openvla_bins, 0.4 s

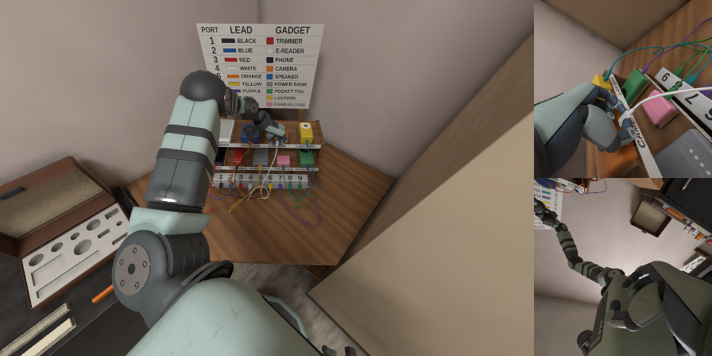R 104 353 394, 1 -89 -45, -94 -17 31, 14, tips 15 21 91, 14 58 92, 6 36 62, -9 34 55. L 43 -139 766, 4 50 86, -100 5 2, 3, tips 13 -28 91, 16 -49 92, 6 -38 53, -8 -36 47. Base. Head 39 52. Camera 1510, 0 -62 -78

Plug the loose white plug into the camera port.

128 128 128 128 128 128 44 128 128 128 128 128 128 128 128 128 128 128 128 129 127 129 128 128 125 0 128 128 128 128 128 128 128 128 128 128 128 128 128 128 128 128 128
